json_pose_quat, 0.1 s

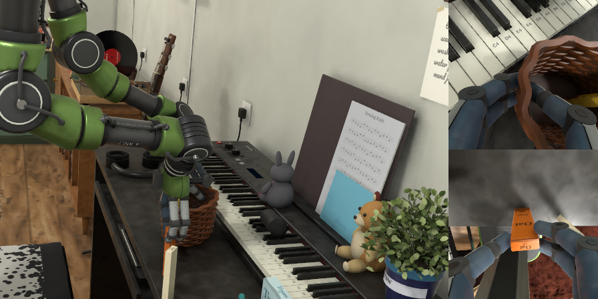R 359 -75 62, 0 -2 -100, 10 -99 2, 23, tips 0 -20 145, 12 20 146, -12 20 147. L 511 181 38, 39 -52 -76, -70 -71 12, 0, tips 0 10 145, 12 -5 147, -12 -6 147. Camera 36 -1193 603, 34 90 -29, 94 -33 10
{"right": {"position": [0.359, -0.075, 0.062], "rotation": [0.011, 0.999, 0.049, -0.001], "gripper": 0.023, "thumb": [0.000, -0.020, 0.145], "index": [0.012, 0.020, 0.146], "middle": [-0.012, 0.020, 0.147]}, "left": {"position": [0.511, 0.181, 0.038], "rotation": [0.182, 0.876, -0.337, 0.292], "gripper": 0.000, "thumb": [0.000, 0.010, 0.145], "index": [0.012, -0.005, 0.147], "middle": [-0.012, -0.006, 0.147]}}

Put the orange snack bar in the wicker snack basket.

{"right": {"position": [0.370, -0.054, 0.114], "rotation": [0.011, 0.997, 0.075, -0.001], "gripper": 0.009, "thumb": [0.000, -0.012, 0.142], "index": [0.012, 0.014, 0.145], "middle": [-0.012, 0.013, 0.145]}, "left": {"thumb": [0.000, 0.003, 0.142], "index": [0.012, -0.001, 0.145], "middle": [-0.012, 0.001, 0.143]}}
